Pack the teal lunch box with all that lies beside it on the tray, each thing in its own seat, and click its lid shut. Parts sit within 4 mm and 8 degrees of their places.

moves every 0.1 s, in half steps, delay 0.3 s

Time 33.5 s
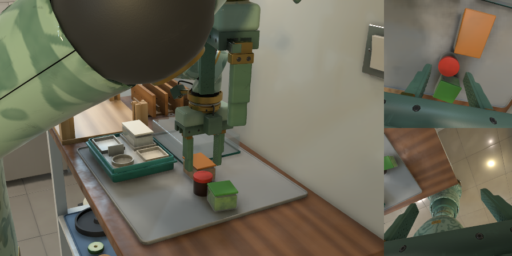C522 R508549386500600500526500404110e490508317 L505610466499600500588501547057e449565510

L502546501
L502552501
L500542500
L498524499
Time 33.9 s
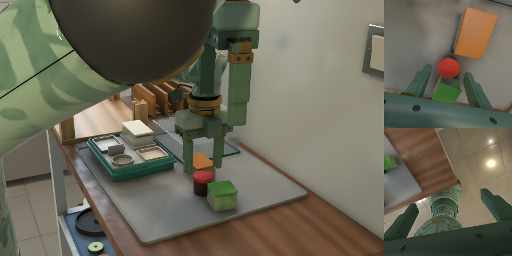C522 R508549386500600500526500404110e490508317 L505613466500600500588500547057e448567510

hold
hold
L500498500501500498482
hold
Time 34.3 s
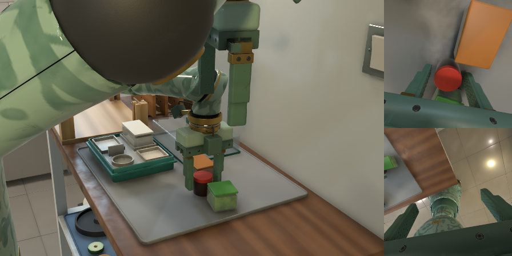C522 R508549386500600500526500404110e490508317 L505621466500600500588501547057e447572509

hold
hold
L498496499
L498478499
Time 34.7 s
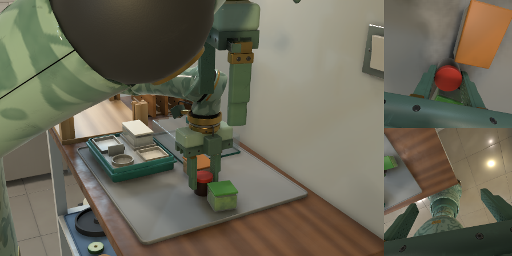C522 R508549386500600500526500404110e490508317 L505621466500600500588500547041e447572509

L497454501
L496428502
L491416503
L461430515
L430458530
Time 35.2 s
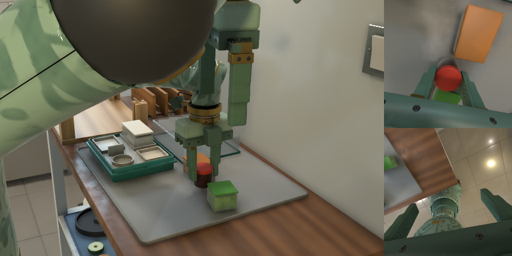C522 R508549386500600500526500404110e490508317 L505614466500600500588500547041e448569509

L413488538
L409508541
L409516541e417510543
L407518539
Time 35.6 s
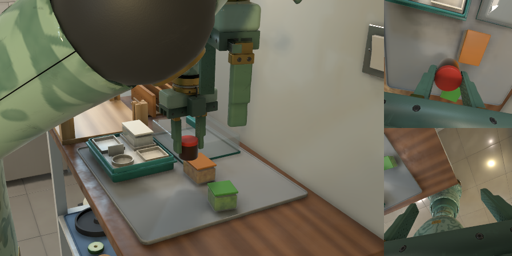C522 R508549386500600500526500404110e490508317 L495602471501600500588499547041e443559516

L407518539
L410516539
L420516534
L439514527
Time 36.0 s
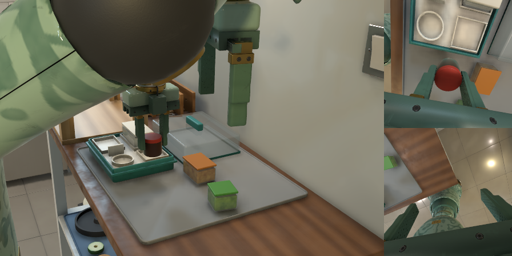C522 R508549386500600500526500404110e490508317 L475605480501600500588499547041e424560527

L466514516
L489512505
L498508499499500502500
hold
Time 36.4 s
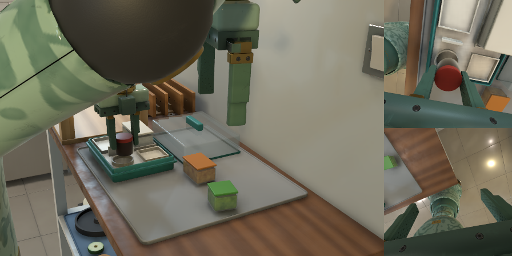C522 R508549386500600500526500404110e490508317 L460608487501600500588499547041e405558532

hold
hold
L500504500
L500508500
L500510500
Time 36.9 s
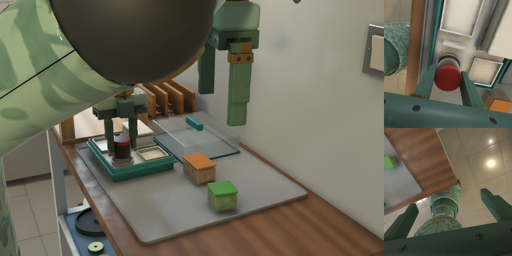C522 R508549386500600500526500404110e490508317 L459610487500600499588500547041e403559532

L500510500
L500514500
L498516499
L498510499
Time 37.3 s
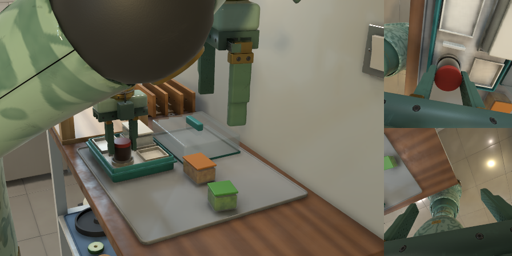C522 R508549386500600500526500404110e490508317 L459611487500600499588500547041e403559532

hold
hold
L500500500500500500508
L500498500
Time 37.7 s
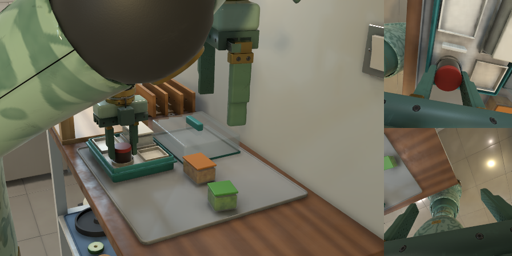C522 R508549386501600500526500404110e490508317 L459614487500600500588500547041e403560532

L498494499
L498488499
L498472499
L501454498
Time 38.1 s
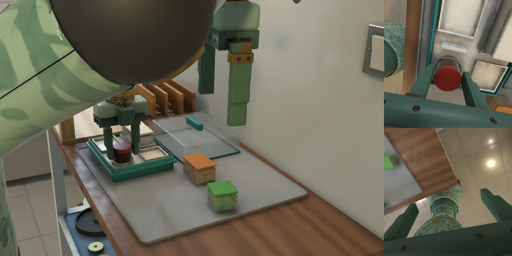C522 R508549386500600500526500404110e490508317 L459614487500600500588500547049e403560532

L517438489
L536436478500500500504
L559460465502506501500
L578490453502510501505
